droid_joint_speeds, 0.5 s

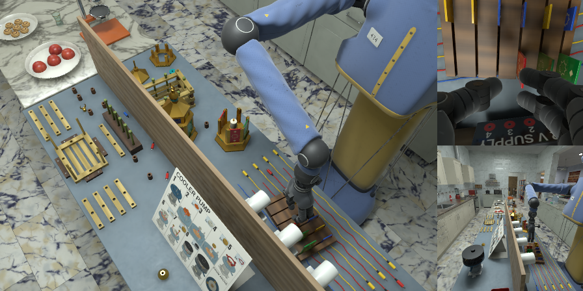R joints 94 1 -107 95 -70 3 98, 658 222 969, -1 5 -100, 8 100 5, 18, tips 0 -21 177, 15 19 178, -15 20 178. Torso joints 817. Base. Camera 1184 537 2202, -30 -47 -83, -85 53 0

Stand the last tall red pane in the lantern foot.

[-0.08, -0.09, -0.03, -0.13, 0.02, -0.04, -0.02, 0.88, 0.000, 0.000, 0.000, 0.000, 0.000, 0.000, 0.000, 0.000, 0.000, -0.001, 0.000, 0.000, 0.000]
